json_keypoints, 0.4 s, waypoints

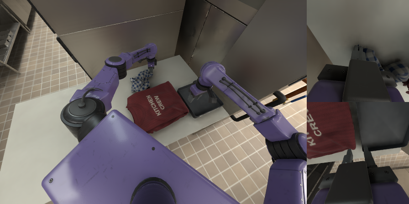R 478 24 163, 0 0 -100, 87 -49 0, 36. L 622 439 13, 0 0 -100, -78 -63 0, 2. Base. Head 36 62. Camera 101 37 676, 38 28 -88, 59 -81 0
{"right": {"points": [477.9, 23.6, 283.4, 453.3, 37.9, 163.5, 502.4, 10.4, 163.3]}, "left": {"points": [621.7, 439.5, 133.3, 613.3, 432.5, 13.3, 630.4, 446.5, 13.3]}, "base": [0.0, 0.0, 0.000], "head": [0.628, 1.081]}

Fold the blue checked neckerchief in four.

{"right": {"points": [478.6, 24.5, 283.1, 453.9, 38.7, 163.2, 503.0, 11.2, 163.0]}, "left": {"points": [612.0, 444.1, 179.3, 605.1, 437.8, 59.3, 620.7, 450.3, 59.4]}, "base": [0.3, 0.0, -0.001], "head": [0.626, 1.082]}
